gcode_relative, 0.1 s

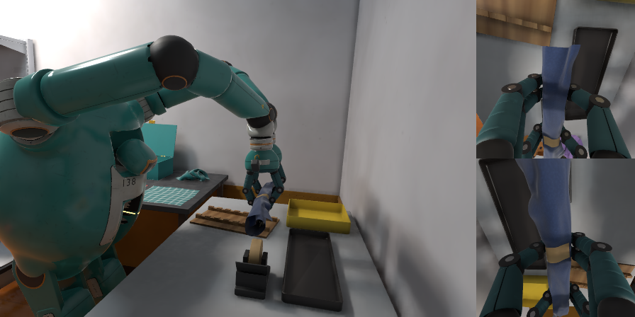R 508 5 167, 10 -1 -100, -99 9 -10, 13, tips 0 -15 145, 12 15 146, -12 15 146. L 514 113 169, 11 -1 -99, 99 -7 11, 9, tips 0 13 145, 12 -13 146, -12 -13 146. Base. Camera 552 -789 420, -15 98 -17, 99 16 5

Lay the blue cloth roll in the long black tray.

T1 G91 G1 X0.0 Y0.0 Z0.0 A0.0 B0.0 C0.0 S0.0
T2 G91 G1 X0.0 Y0.0 Z0.0 A0.0 B0.0 C0.0 S0.0
M100 (base) 4.8 0.0 0.0
